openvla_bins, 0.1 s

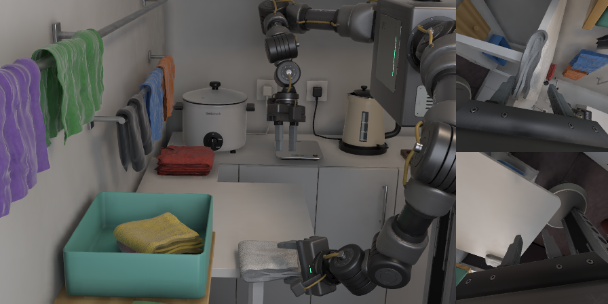R 166 -14 1773, -2 100 -1, 78 2 63, 40. L 128 238 1334, -53 9 84, -18 -98 -1, 67. Base. Camera 645, 1 -95 -30

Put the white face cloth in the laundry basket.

128 128 128 128 128 128 93 128 127 127 129 127 129 133 128 128 128
